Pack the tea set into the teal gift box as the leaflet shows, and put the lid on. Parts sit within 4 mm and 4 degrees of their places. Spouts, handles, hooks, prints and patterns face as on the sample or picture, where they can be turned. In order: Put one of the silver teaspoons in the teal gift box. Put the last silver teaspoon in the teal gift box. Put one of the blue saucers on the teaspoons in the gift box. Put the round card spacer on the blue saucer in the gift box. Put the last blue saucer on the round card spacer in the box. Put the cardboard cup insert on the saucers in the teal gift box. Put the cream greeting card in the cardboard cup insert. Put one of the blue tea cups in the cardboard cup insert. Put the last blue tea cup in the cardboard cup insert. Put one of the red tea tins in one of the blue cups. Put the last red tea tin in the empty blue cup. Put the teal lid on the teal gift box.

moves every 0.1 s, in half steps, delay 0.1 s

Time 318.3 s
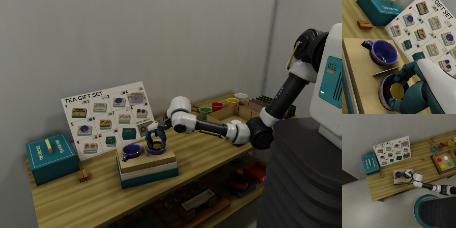C526 R478642459497600503414496551032t516522624i524570625m506569624r490543556l478542551e577617440

Rm500504501
Rt500496500
Rm500505501
hold
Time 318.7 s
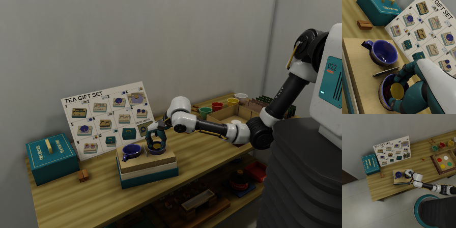C526 R478642459497600503414496551032t516522624i524570625m506569625r490543556l478542551e577617440

R502502499t500495501
R502500499m500505501
R502494499
R502486499
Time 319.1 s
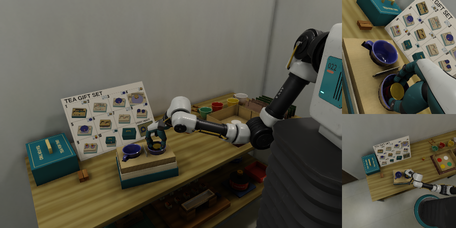C526 R478642459497600503414496551033t515522624i524570625m506570624r490543556l478542551e577617440

R501474498t500495501m500505502
R501466498t501495500
R501474498t500501500i500501500m500499500r500500501l500500501
Rt500504499i500502500m500497499r500500503l500499504
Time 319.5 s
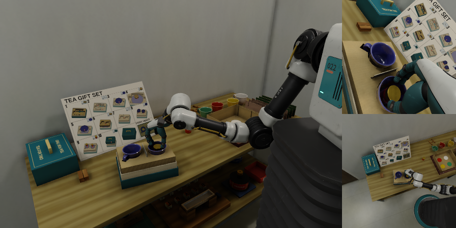C526 R478638459498600502414497551041t516517625i524570625m506575626r490543556l478542551e576617440

Rr500499504l501497504
Rr500498506l500499504
Rt499501500r500500504l500500502
R504502499t499499500i500502500m500501500r500500504l500500502
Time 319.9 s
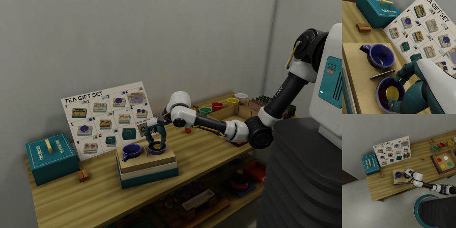C526 R478637459498600502414497551036t516520624i524572625m506572625r490541560l478539555e575616440

R508512500
R510520501l501500502
R506522500499500502500m500501500r500499502
R502514499l500500502
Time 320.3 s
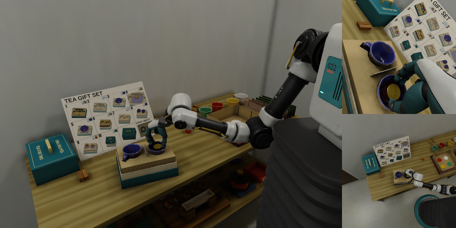C526 R479640459498600502414497551038t515520624i524574625m506573625r490541564l478540557e577617440

R503508497
hold
Rl501499501
Rm500502501
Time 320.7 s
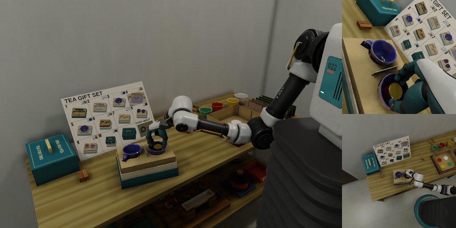C526 R479642459496600502414496551037t515521624i524574625m506572625r490540566l478540559e578617440

Rm500503501
Rt500503501i500495500m500497501
Rm500496500
Rt500504500i500495500m500495500
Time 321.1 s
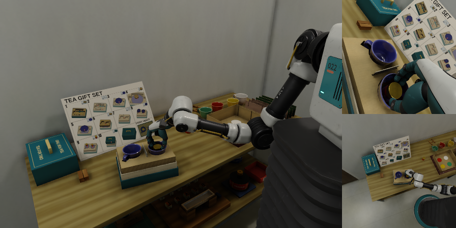C526 R479642459497600502414496551033t515523624i524571625m506571625r490540566l479539560e578617440

Rt500502500i499500500m500499500
Rt501507498i499499499m500498499r500500499l500501499
Rt501511497i499496499m500497498r500500497l500500497
Rm500496498l501500497
Ri500495499m500495499r500500497l501500497
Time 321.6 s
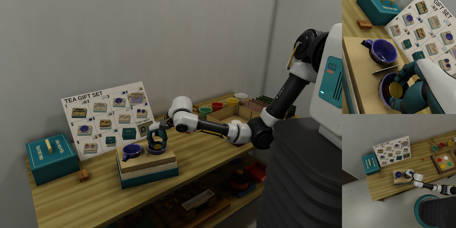C526 R479642459497600502414496551030t515525624i524570625m506569625r490540565l479539558e578618440

Rr500500497l501501497
Rr500500497
Rr500500497l500500498
Rr500500497l500500498
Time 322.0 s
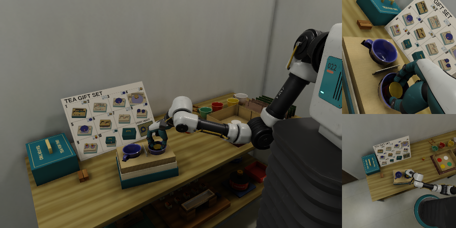C526 R479642459497600502414496551030t515525624i524570625m506569625r490540561l479540555e578618440

R501496498
R501492498
R499490498r499501498l500501499
R495490496
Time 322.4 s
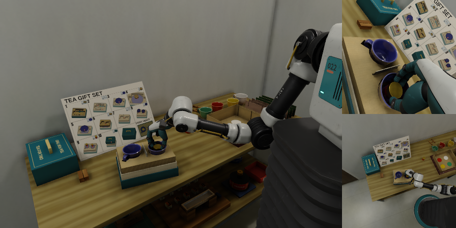C526 R479642459497600502414497551030t515525624i524570625m506569625r491540558l479540553e578617440

hold
R499498498r500502499l500501499
R502500499
R502502499
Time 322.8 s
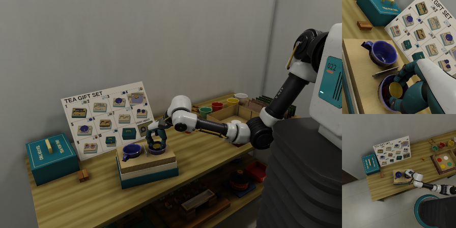C526 R478641459497600502414497551030t515525624i524570625m506569625r490541557l478541552e577617440

R502502499
hold
Rt500506499i499497500m500497499r500501500
hold
Rr500500501l500500501
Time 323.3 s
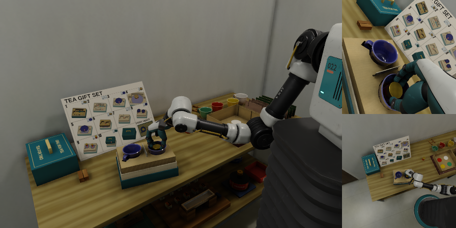C526 R478642459497600502414496551030t515524624i524570625m506569625r490543556l478542551e578617440

Rt500505499i500498499m500498499
Rt500502500i500499500m500499500r499500500l501500500
Rt500499500i500501500m500501500r500500499l500500499
Rt500498500i500503500m500503500
Rt500498500
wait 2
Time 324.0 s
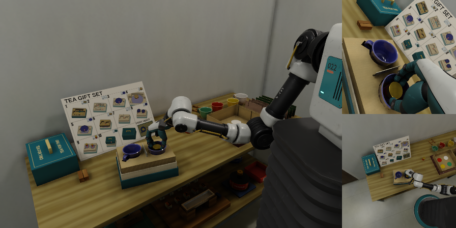C526 R478642459497600502414496551033t515523624i524572625m506570624r490542556l478542551e578617440

Rm500503501
Rt500497500
hold
Rm500504501
Rt500496500
R501494498
